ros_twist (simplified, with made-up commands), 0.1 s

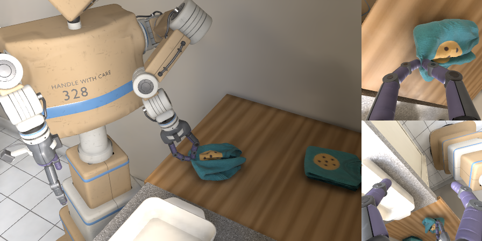R 330 -219 1085, 4 14 -99, -96 28 0, 106, tips 0 -62 146, 0 61 146. L 336 184 960, 17 38 -91, 38 82 42, 0, tips 0 7 147, 0 -9 148. Base. Camera 1015 -357 1720, -65 48 -58, 60 80 0

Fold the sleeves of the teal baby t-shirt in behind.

right_twist: {linear: {x: 0.000, y: 0.000, z: 0.000}, angular: {x: 0.00, y: 0.00, z: 0.00}}
right_gripper: {position: 0.106}
right_thumb: {thumb_x: 0.000, thumb_y: 0.000, thumb_z: 0.000}
right_index: {index_x: 0.000, index_y: 0.000, index_z: 0.000}
left_twist: {linear: {x: -0.012, y: -0.028, z: -0.063}, angular: {x: -0.12, y: 0.02, z: 0.00}}
left_gripper: {position: 0.000}
left_thumb: {thumb_x: 0.000, thumb_y: 0.000, thumb_z: 0.000}
left_index: {index_x: 0.000, index_y: 0.000, index_z: 0.000}
cmd_vel: {linear: {x: 0.000, y: 0.000}, angular: {z: 0.00}}
